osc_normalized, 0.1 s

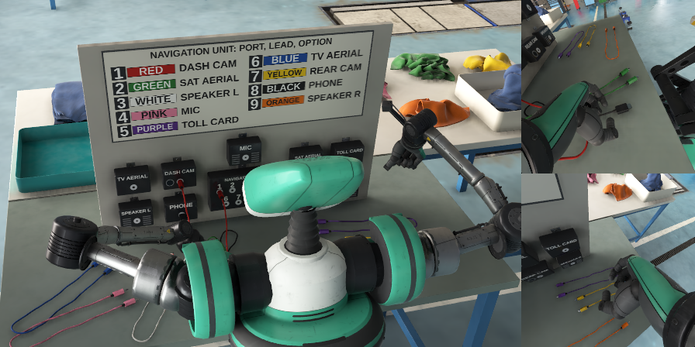R 459 -387 263, 11 40 -91, 62 -74 -26, 12, tips 17 28 106, 18 66 107, 6 43 75, -10 40 66, -21 39 60. L 333 91 24, -38 -10 -92, -26 96 1, 14, tips 17 -27 107, 17 -67 108, 7 -43 74, -10 -40 66, -21 -39 60. Base. Camera -889 367 1272, 79 -23 -57, -25 -97 3

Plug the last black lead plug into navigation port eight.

[0.000, 0.000, 0.000, 0.000, 0.000, 0.000, 0.75, 0.000, 0.000, 0.000, 0.000, 0.000, 0.000, 0.000, 0.000, 0.000, 0.000, 0.000, 0.000, 0.000, 0.000, 0.000, -0.038, -0.023, -0.031, 0.000, 0.001, -0.021, 0.71, 0.000, 0.000, 0.000, 0.000, 0.000, 0.000, 0.000, 0.000, 0.000, 0.000, 0.000, 0.000, 0.000, 0.000, 0.000, 0.000, 0.000, 0.000]
